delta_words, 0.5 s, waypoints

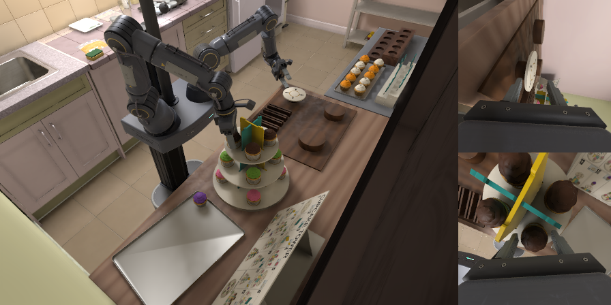R -17 739 757, 16 99 -2, -10 0 -99, 69. L 276 915 1356, 33 21 -92, 7 -98 -20, 52. Base. Camera 988, -3 73 68, 100 4 0

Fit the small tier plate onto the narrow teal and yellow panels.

R left 38 up 55 near 30 cw 8 L right 12 down 7 near 37 tipaway 0 close 40 B500500500
